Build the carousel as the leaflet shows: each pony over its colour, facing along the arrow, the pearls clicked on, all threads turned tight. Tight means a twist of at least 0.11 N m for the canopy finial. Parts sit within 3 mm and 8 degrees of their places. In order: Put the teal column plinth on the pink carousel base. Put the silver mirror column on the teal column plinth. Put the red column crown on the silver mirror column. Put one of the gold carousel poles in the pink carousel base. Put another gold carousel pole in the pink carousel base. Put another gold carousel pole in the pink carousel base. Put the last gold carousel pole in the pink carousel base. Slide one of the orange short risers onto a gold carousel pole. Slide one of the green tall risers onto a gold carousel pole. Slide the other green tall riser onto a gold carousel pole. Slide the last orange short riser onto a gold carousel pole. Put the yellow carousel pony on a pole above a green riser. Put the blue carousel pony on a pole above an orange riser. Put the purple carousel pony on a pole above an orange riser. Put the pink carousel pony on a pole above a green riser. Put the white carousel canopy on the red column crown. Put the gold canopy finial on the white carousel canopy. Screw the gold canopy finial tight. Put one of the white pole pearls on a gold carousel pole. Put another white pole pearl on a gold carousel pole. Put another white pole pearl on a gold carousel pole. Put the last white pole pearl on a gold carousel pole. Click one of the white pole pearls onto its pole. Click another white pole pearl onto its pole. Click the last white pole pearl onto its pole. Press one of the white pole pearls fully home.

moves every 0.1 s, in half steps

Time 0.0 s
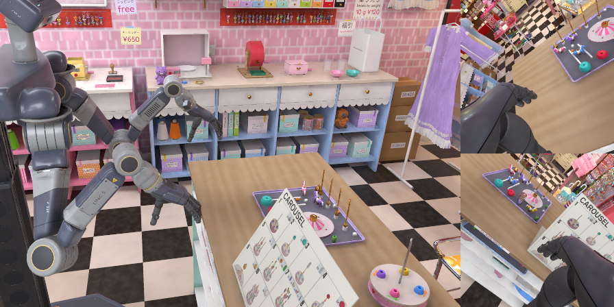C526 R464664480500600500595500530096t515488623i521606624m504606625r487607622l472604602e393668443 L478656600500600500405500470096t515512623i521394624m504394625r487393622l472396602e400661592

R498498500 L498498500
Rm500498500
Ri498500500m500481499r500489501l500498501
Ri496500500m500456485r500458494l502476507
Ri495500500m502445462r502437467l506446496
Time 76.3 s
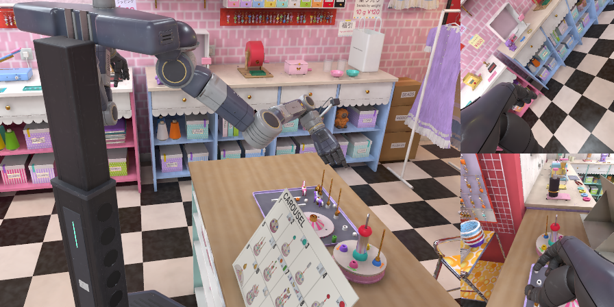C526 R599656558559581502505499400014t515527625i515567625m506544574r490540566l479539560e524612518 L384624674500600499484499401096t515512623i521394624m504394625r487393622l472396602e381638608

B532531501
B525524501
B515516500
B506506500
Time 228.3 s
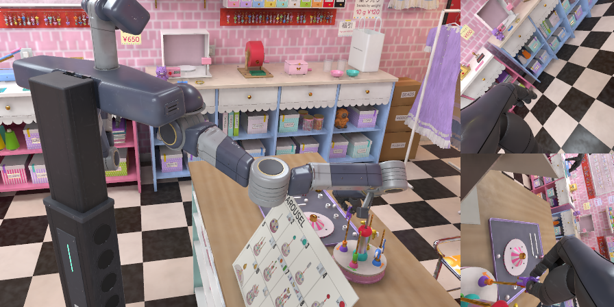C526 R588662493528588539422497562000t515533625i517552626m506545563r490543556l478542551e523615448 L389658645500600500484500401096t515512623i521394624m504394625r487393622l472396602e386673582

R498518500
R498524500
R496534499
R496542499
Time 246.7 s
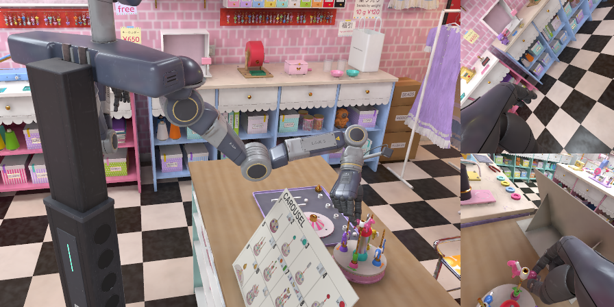C526 R592664483527594477438499422001t515536624i516560625m507545562r490542556l478542551e520637516 L389641645500600500484500401096t515512623i521394624m504394625r487393622l472396602e385655582

R498506498
R496506499
R496508499
R498510498
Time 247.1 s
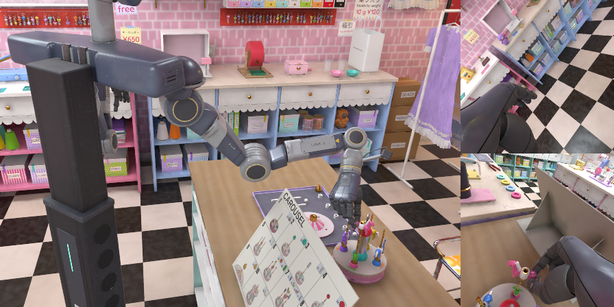C526 R592666483527594477438499422001t515536624i516560625m507545562r490542556l478542551e519638516 L389641645500600500484500401096t515512623i521394624m504394625r487393622l472396602e385655582

R498512498
R498516498
R498524500
R498534500
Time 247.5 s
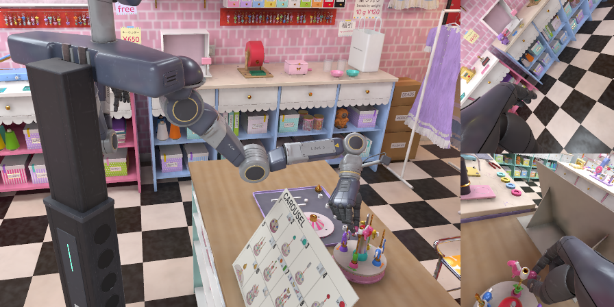C526 R592671483527594477438499422001t515536624i516560625m507545562r490542556l478542551e519639516 L389641645500600500484500401096t515512623i521394624m504394625r487393622l472396602e385655582

R498544500
R498550498
R496548499
R496538499
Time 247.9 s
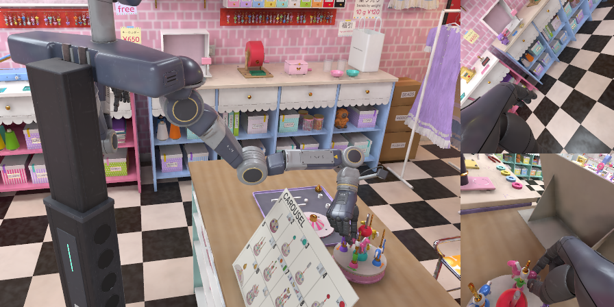C526 R592682483527594477438499422001t515536624i516560625m507545562r490542556l478542551e517640515 L389641645500600500484500401096t515512623i521394624m504394625r487393622l472396602e385655582

R498524498
R498512498
R498506500
R498502500
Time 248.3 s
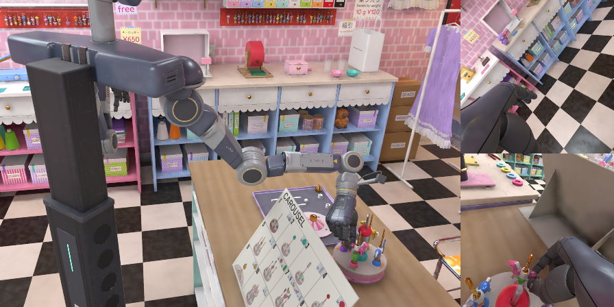C526 R592685483527594477438499422001t515536624i516560625m507545562r490542556l478542551e517641515 L389641645500600500484500401096t515512623i521394624m504394625r487393622l472396602e385655582

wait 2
R498498498t500507498i501493498r500501500
Rt500502499i500498499
Rt500499500i500501500r500499500
Rt500498500i500502500r500499500
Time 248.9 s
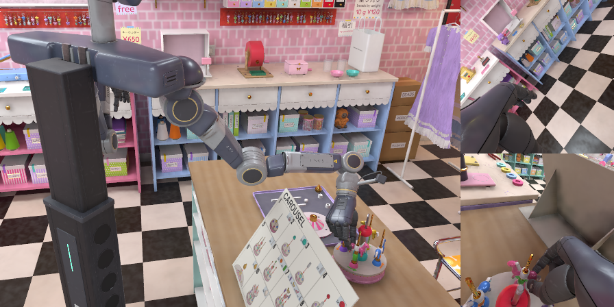C526 R592685483527594477438499422003t515535624i515561625m507545562r490542556l478542551e517641515 L389641645500600500484500401096t515512623i521394624m504394625r487393622l472396602e385655582

Rt500497500i500503500
Rt500496500i500504500
Rt500493500i500505500m500499505r500500503l500498504
Rt500494500i499503500m500499506r500499504l500499503
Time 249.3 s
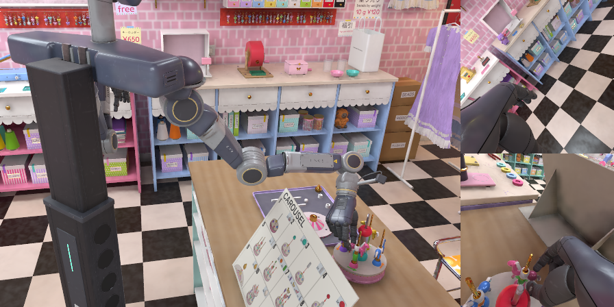C526 R592685483527594477438499422010t515531624i516566625m507545564r490541557l478541552e517641515 L389641645500600500484500401096t515512623i521394624m504394625r487393622l472396602e385655582

Rm500500506r500499507l501498505
Rt500498500m500501504l500500503
Rm499501503r500500504l500500503
R498490498l500500502
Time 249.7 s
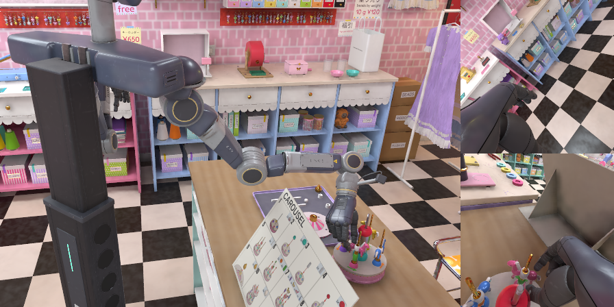C526 R592685483527594477438499422014t515527624i515567625m507545570r490540564l478540557e517641515 L389641645500600500484500401096t515512623i521394624m504394625r487393622l472396602e385655582

R498480498m500500502r500500502
R498470500m500500502l501500501
R498462500l501500501
R498458498m500500502
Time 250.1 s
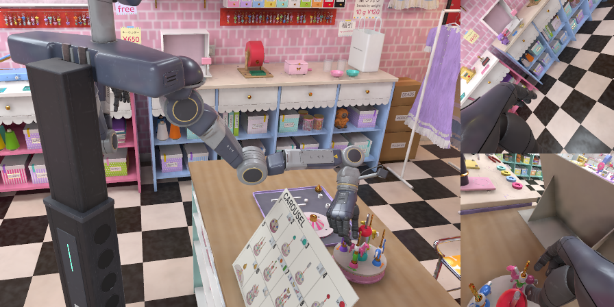C526 R592680483527594477438499422015t515527624i515567625m506545572r490540566l479540559e517640515 L389641645500600500484500401096t515512623i521394624m504394625r487393622l472396602e385655582

R498458498
R498460500m500499501l500499501
R498466500m500499501
R498480498
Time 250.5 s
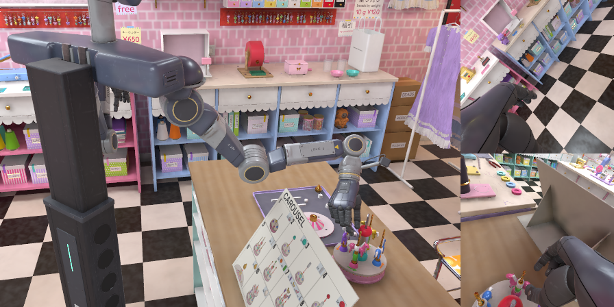C526 R592671483527594477438499422014t515527624i515567625m506544574r490540566l479539560e518639516 L389641645500600500484500401096t515512623i521394624m504394625r487393622l472396602e386655582

R498492498
hold
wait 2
Rt500496501i501506502m500500504
Rt500484503i500518503m499503521
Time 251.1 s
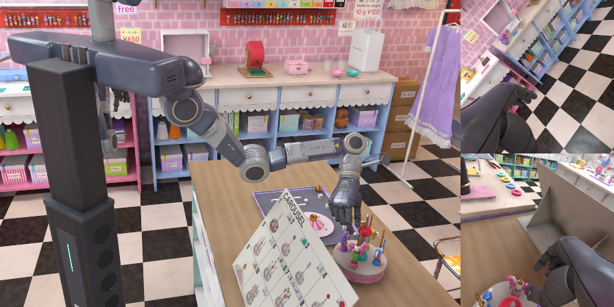C526 R592670483527594477438499422015t515526624i515569625m506543575r490540566l478539560e519639516 L389641645500600500484500401096t515512623i521394624m504394625r487393622l472396602e385655582

Rt500471501i505529501m498523542
Rt500468498i505528498m498552545
Rt500477496i506520496m501550528
Ri505510497m502537507
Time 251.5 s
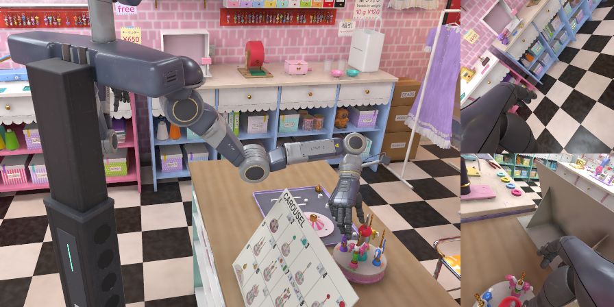C526 R592670483527594477438499422087t515492624i520602625m505587626r490540566l478539560e519639516 L389641645500600500484500401096t515512623i521394624m504394625r487393622l472396602e385655582

Rm502519500
hold
Ri501504499
hold
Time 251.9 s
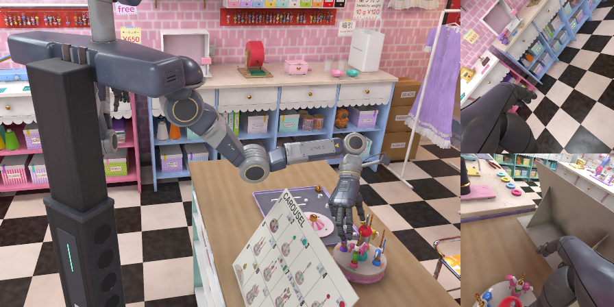C526 R592670483527594477438499422096t515488623i523602625m506606626r490540566l478539560e519639516 L389641645500600500484500401096t515512623i521394624m504394625r487393622l472396602e385655582

hold
R495480507500498500500t500512502i500494501m500494500
R492464517502492500500t500517502i500488501m500488500
R487476538502480502500t500515501
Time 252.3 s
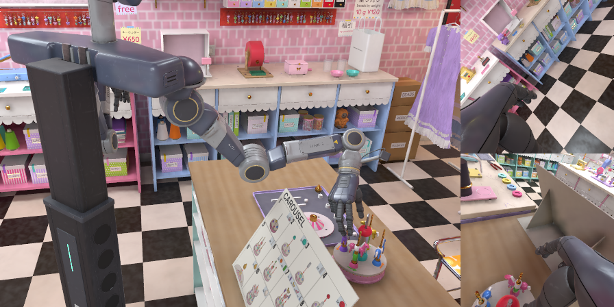C526 R591667485528594479440499420086t515498625i523597627m506600626r490540566l478539560e518639517 L389641645500600500484500401096t515512623i521394624m504394625r487393622l472396602e385655582

R480498559503472506500t500511500i500494499m500489500
R480512570503468506500t500510500i500493499m500489500
R480520570503466506500t500512500i500491500m500488500
R480526570503464508500t500505500i500490500m500488500
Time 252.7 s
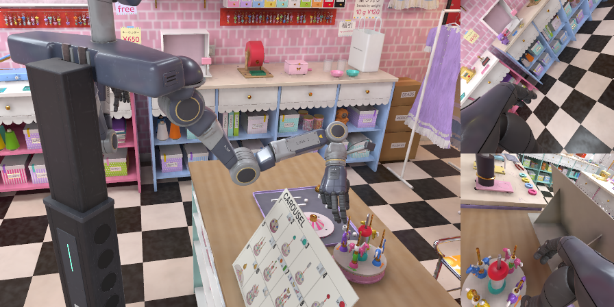C526 R587669500528595487461499408058t515513625i523586626m506585626r490540566l478539560e510644520 L389641645500600500484500401096t515512623i521394624m504394625r487393622l472396602e385655582

R480530570503466508500t500503500i500489500m500493500
R480534570503466506500t500502500i500496500m500494500
R480536570503466506500i500495500
R480540570503466508500t500503500
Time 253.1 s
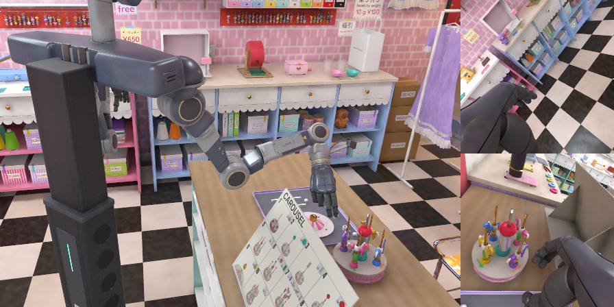C526 R583676516525597496486499401046t515516625i523578626m506576626r490540566l478539560e502649522 L389641645500600500484500401096t515512623i521394624m504394625r487393622l472396602e385655582

R482542569501466508500t501507499i500494499m500496499r500500499l500500499
R482546569501466506500t500501500i500499500m500499500r500500501l501500500
R483548565501468506500i500501500r500500501
R485546553501474506500t500498500
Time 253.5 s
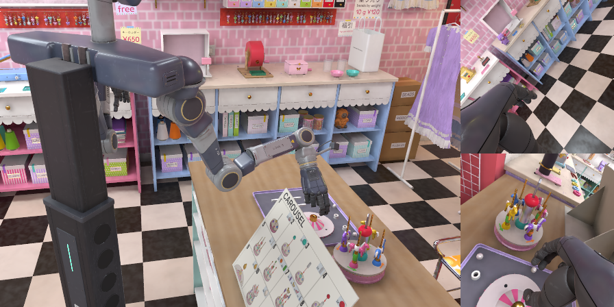C526 R579687532520598502512499401040t515519625i523574626m506574626r490540566l479539560e496651522 L389641645500600500484500401096t515512623i521394624m504394625r487393622l472396602e386655582

R488542542501480504500m500501500
R490538530500484502500
R494534517500490502500r500500499
R497520508
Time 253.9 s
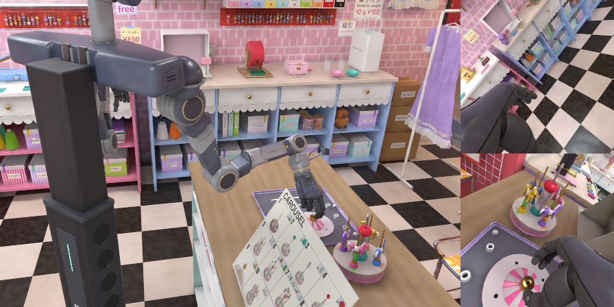C526 R577696539517598504524499403042t515519624i523575626m506575626r490540566l479539560e494652522 L389641645500600500484500401096t515512623i521394624m504394625r487393622l472396602e386655582

hold
R498498498
hold
R497500496
R500510498
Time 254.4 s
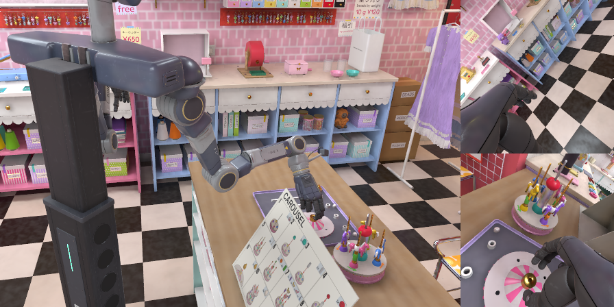C526 R576697539517599504525500403042t515519624i523575626m506575626r490540566l479539560e494652522 L389641645500600500484500401096t515512623i521394624m504394625r487393622l472396602e386655582

R500520498
R500520498
R500516498
R498512498
